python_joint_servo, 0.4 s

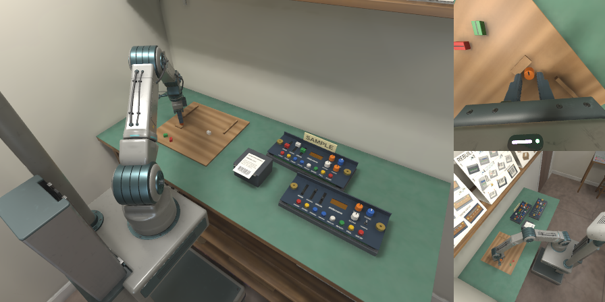R joints -36 55 3 78 -3 48 79, 550 371 45, -1 0 -100, 65 76 -1, 27. Torso joints 596. Base. Camera -137 -483 820, 56 46 -69, 59 -81 -6
arm.servo_j([-0.620, 0.954, 0.046, 1.356, -0.048, 0.840, 1.386])
arm.gripper.move(0.027)
torso.move(0.596)
base.move(0.000, 0.000, 0.000)

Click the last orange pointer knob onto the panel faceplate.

arm.servo_j([-0.622, 0.977, 0.044, 1.356, -0.048, 0.816, 1.386])
